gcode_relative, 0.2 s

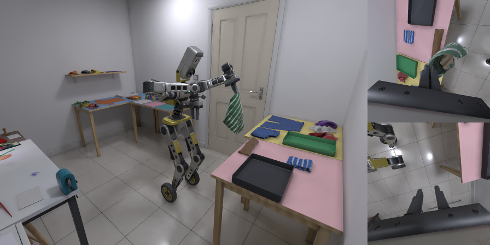R 380 -231 1032, 8 0 -100, 100 4 8, 30. L 496 112 1174, 50 0 -87, -87 0 -50, 2. Base. Camera 1160 -1140 1429, -66 67 -34, 72 70 -2

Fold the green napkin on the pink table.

T2 G91 G1 X0.0 Y0.0 Z0.0 A0.0 B0.0 C0.0 S0.0
M100 (base) 0.0 0.0 2.2
